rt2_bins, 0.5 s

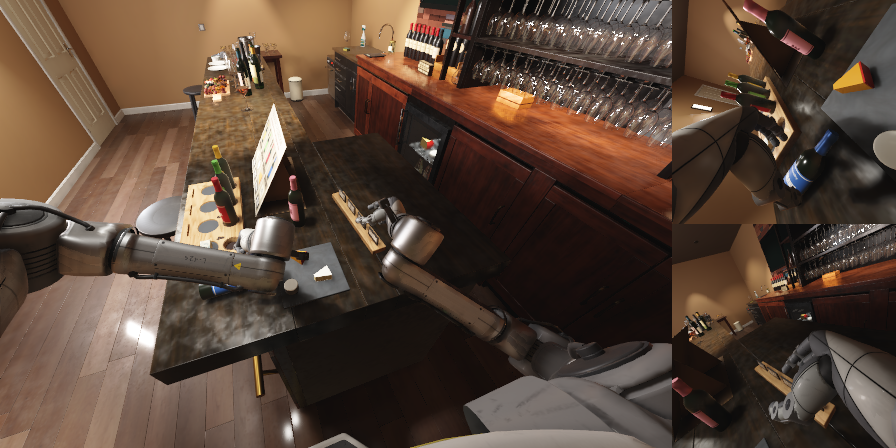R 605 -272 171, 68 46 -57, 57 -82 0, 30, tips 13 19 134, 16 83 135, 7 47 80, -11 43 71. L 594 71 90, 0 50 -87, -100 1 0, 75, tips 11 -5 134, 25 -96 136, 6 -97 135, -11 -43 71. Base. Head -18 44. Camera 134 -28 633, 68 -23 -69, -31 -95 0

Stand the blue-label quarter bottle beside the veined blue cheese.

0 128 128 128 128 128 128 181 128 128 128 128 128 128 128 128 128 128 128 128 132 153 85 130 128 135 100 129 124 128 128 132 128 128 133 128 128 128 128 128 128 128 128 128
